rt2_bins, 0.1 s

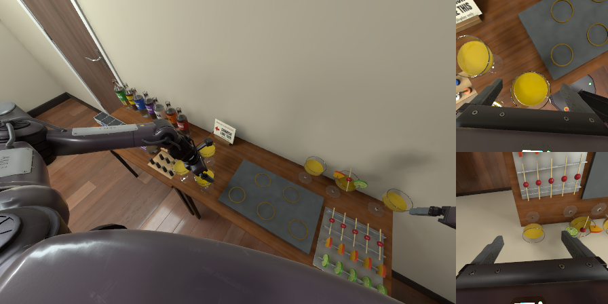R 389 -579 282, 33 -11 -94, 32 95 0, 110. L 455 194 182, 21 -27 -94, -78 -62 0, 110. Base. Camera 125 16 819, 57 14 -81, 23 -97 0

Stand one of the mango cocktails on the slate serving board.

0 128 128 128 128 128 128 0 128 128 128 128 128 128 0 128 128 128
